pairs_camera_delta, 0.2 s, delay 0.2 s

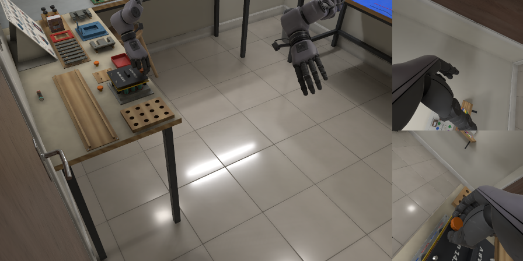R -235 -269 1572, 0 73 69, 61 55 -58, 28, tips 15 26 124, 22 68 126, 5 69 126, -11 40 66, -27 38 59. L 347 -135 1093, 41 90 17, 33 -32 89, 96, tips 15 12 123, 26 -105 124, 5 -106 125, -16 -106 122, -40 -102 103. Base. Camera 1778, -2 -73 -69

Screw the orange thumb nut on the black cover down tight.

R: position x=+0 y=+0 z=-2 rotation rx=-0.6 ry=-35.8 rz=-35.0 grip=+1 thumb thumb_x=+0 thumb_y=+0 thumb_z=+0 index index_x=+0 index_y=+0 index_z=+0 ring ring_x=+0 ring_y=+0 ring_z=+0 little little_x=+0 little_y=+0 little_z=+0 | L: position x=+1 y=+0 z=+0 | base forward=+0 left=+0 turn_left=+0.0
